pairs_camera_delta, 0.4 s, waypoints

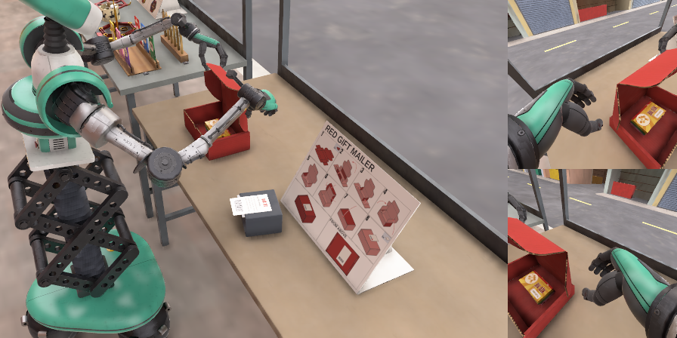R 3 -193 1749, -27 43 86, 71 -52 48, 39, tips 14 20 124, 21 74 125, 4 74 125, -13 74 122, -27 76 109. L -152 -393 2011, 15 98 14, -99 16 -2, 39, tips 15 -20 124, 21 -74 126, 4 -74 125, -12 -74 122, -28 -76 109. Base. Camera 1111, 0 -79 -61

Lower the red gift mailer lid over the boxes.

R: position x=-1 y=-24 z=+41 rotation rx=-12.5 ry=-9.1 rz=-29.2 grip=+22 thumb thumb_x=+0 thumb_y=-11 thumb_z=+0 index index_x=+0 index_y=+11 index_z=+0 middle middle_x=+0 middle_y=+11 middle_z=+0 ring ring_x=+0 ring_y=+11 ring_z=+0 little little_x=+0 little_y=+8 little_z=+0 | L: position x=+36 y=+23 z=-21 rotation rx=+21.4 ry=+21.1 rz=+14.5 grip=+22 thumb thumb_x=+0 thumb_y=+11 thumb_z=+0 index index_x=+0 index_y=-11 index_z=+0 middle middle_x=+0 middle_y=-11 middle_z=+0 ring ring_x=+0 ring_y=-12 ring_z=+0 little little_x=+1 little_y=-10 little_z=+0 | base forward=+0 left=+0 turn_left=+0.0
